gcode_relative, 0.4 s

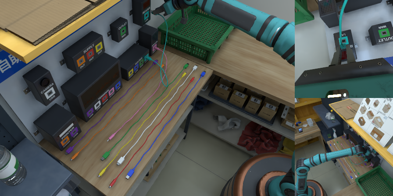R 935 -334 305, 80 -13 -59, 16 99 0, 16. Camera 551 615 906, 26 -57 -78, -91 -42 0

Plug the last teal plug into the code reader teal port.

G91 G1 X6.7 Y-1.6 Z-17.6 A0.0 B0.0 C0.0 S0.0
